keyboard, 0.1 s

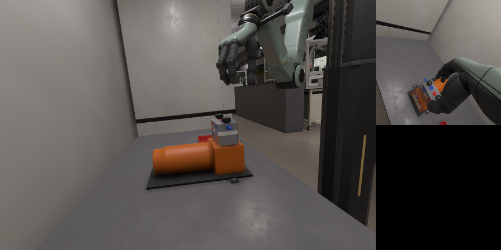R 163 -28 525, 0 100 0, -83 0 -55, 70, tips 20 11 148, 30 100 150, 8 100 150, -14 48 80. Camera 260, -2 19 98, 100 10 0

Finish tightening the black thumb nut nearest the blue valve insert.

esc
